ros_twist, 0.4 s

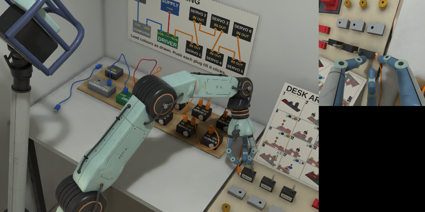R 457 -310 56, -33 -40 -86, 21 85 -48, 31, tips 0 -23 146, 20 12 146, -20 12 146. Base. Camera -607 -607 1152, 66 40 -64, 56 -83 5

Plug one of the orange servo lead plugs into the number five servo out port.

twist: {linear: {x: -0.007, y: 0.004, z: -0.003}, angular: {x: 0.35, y: -0.07, z: 0.60}}
gripper: {position: 0.031}
thumb: {thumb_x: 0.000, thumb_y: 0.000, thumb_z: 0.000}
index: {index_x: 0.000, index_y: 0.000, index_z: 0.000}
middle: {middle_x: 0.000, middle_y: 0.000, middle_z: 0.000}
cmd_vel: {linear: {x: 0.000, y: 0.000}, angular: {z: 0.000}}
